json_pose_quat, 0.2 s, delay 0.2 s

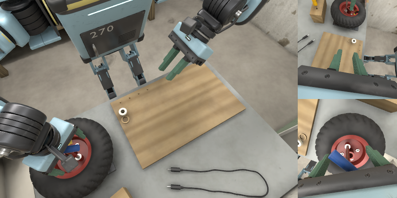R 473 -303 138, 0 0 -100, 63 -77 0, 96. L 426 38 234, 0 -67 -74, -100 0 0, 30. Base. Camera 675 -144 620, -44 21 -87, 48 87 -3
{"right": {"position": [0.473, -0.303, 0.138], "rotation": [0.001, -0.941, -0.337, -0.002], "gripper": 0.096}, "left": {"position": [0.426, 0.038, 0.234], "rotation": [0.255, 0.660, -0.658, 0.257], "gripper": 0.030}, "base": [0.000, 0.000, 0.000]}

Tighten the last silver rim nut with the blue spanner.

{"right": {"rotation": [-0.001, -0.687, -0.727, -0.004]}}
